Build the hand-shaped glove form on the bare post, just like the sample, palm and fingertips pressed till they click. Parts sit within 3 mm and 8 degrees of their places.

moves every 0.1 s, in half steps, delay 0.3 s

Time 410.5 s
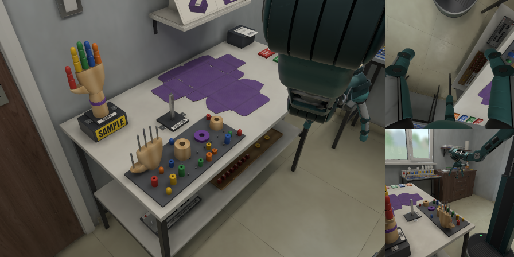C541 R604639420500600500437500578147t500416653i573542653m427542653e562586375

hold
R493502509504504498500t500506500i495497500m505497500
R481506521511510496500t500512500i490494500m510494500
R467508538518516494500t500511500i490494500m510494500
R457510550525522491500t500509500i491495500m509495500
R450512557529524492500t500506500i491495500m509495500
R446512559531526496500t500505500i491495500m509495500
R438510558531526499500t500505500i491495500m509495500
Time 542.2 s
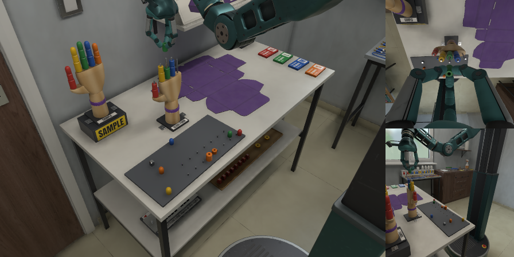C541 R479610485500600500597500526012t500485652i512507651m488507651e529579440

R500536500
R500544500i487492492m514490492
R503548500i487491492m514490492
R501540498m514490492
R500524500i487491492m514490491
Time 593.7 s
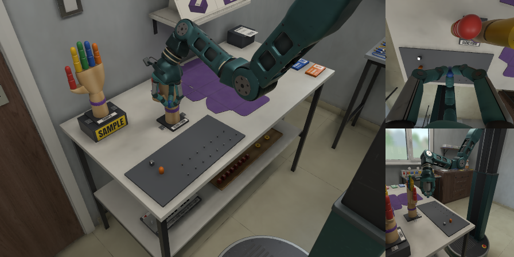C541 R482648460499600500594501535010t500488651i512507651m488507651e540601416

R507396549500522500500
R503400548500524500500
R500408554500528500500
R498438554500532500500
R495478552500534500500
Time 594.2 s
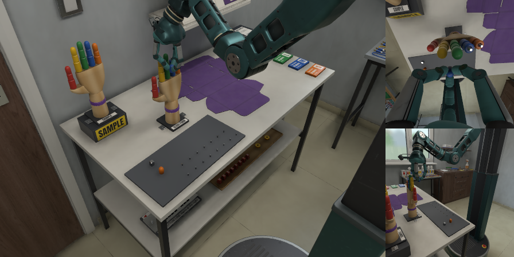C541 R484622475500600500599500515010t500488651i512507651m488507651e536592429

R494510543501528498500
R496526528501518498500
R497526510502508501500
R499516502
R500504500
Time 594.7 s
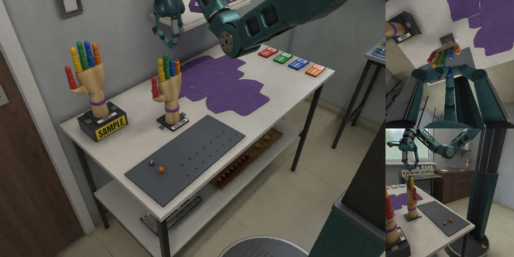C541 R483610488500600500599500488010t500488651i512507651m488507651e532584438

R500500500500500500500
R500500500
hold
R500506500
R498518499
R498528499
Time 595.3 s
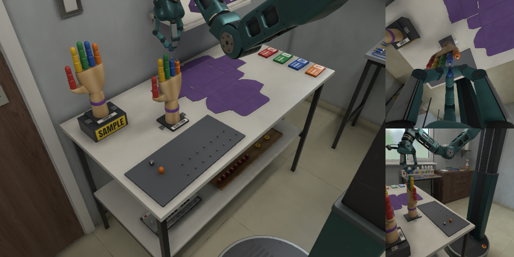C541 R483614490500600500599500484010t500488651i512507651m488507651e533584437

R497532500
R499534502
R500538500
R501538498
R501546498
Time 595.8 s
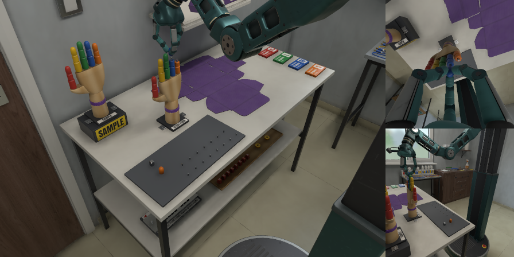C541 R483619490500600500599500484010t500488651i512507651m488507651e533586436

R500544500
R499536502
hold
hold
R499520502t500512494i484491491m516491491
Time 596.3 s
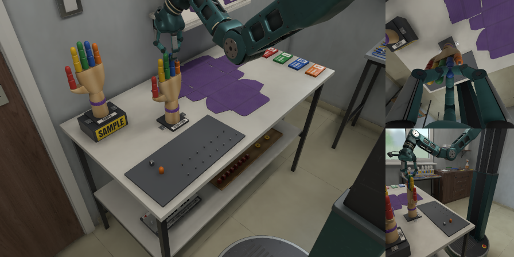C541 R483623490499600501599502484010t500488651i512507651m488507651e534587435

R499508502t500499500i499500500m501500500
R499506502i501500500m499500500
R500504500t500499500m499500500
R500500500t500498500i501501500m500500499
R501492498t500497500i502501500m499500500
R498472499
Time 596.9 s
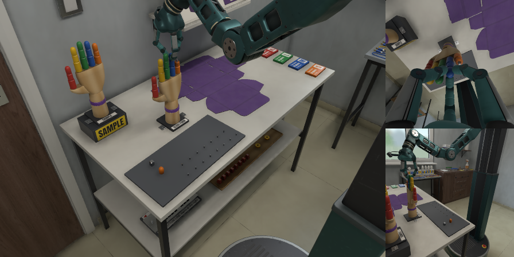C541 R483623490500600500599500484013t500486651i513508651m486508652e534587435

R494446495m499501500
R479426481500504500500t500498500i502501500
R464426461500506500500t500497501i502501501m498501501
R453468437500506500500t500497501i502501501m498501501
R453520417i502501501
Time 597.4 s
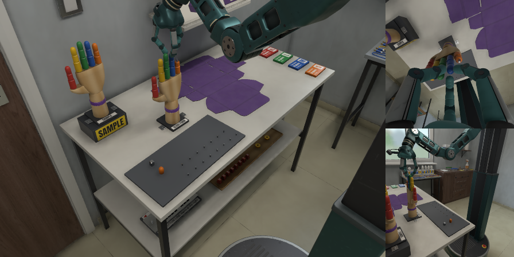C541 R482618490500600500599500484018t500483651i515509651m485509651e533586436

R467560407
R481570408m499501500
R495578409t500499500
R500578413500498500500
R502582414
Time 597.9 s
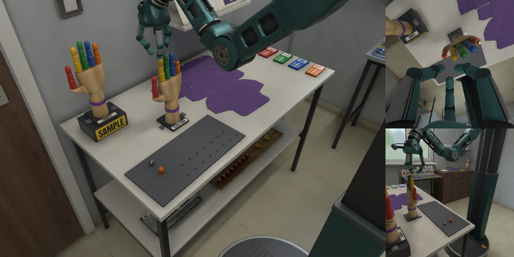C541 R472615473500600500598500481023t500480652i518510652m483510652e528589427

R503584416500498500500
R505586417500498500500
R505588420
R505588423
R508588422
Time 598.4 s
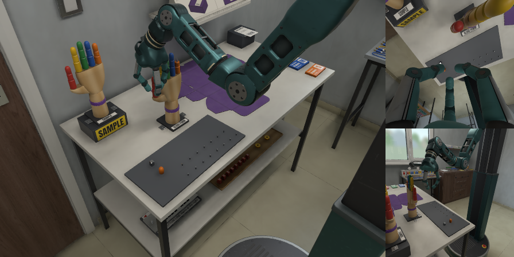C541 R472635451500600500598500482025t500479652i518510652m482511652e536602409

R510590423499498502500
R508590425
R508590435500498500500
R508586445
R506568467
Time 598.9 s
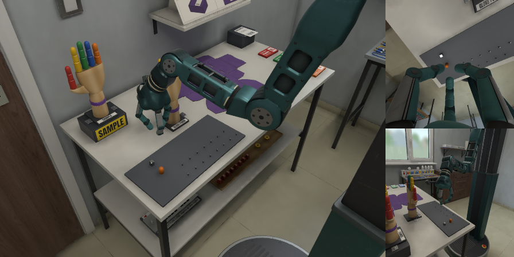C541 R473658431500600500599500483025t500479652i518510652m482511652e548609395

R504546482
R499522494
hold
hold
hold
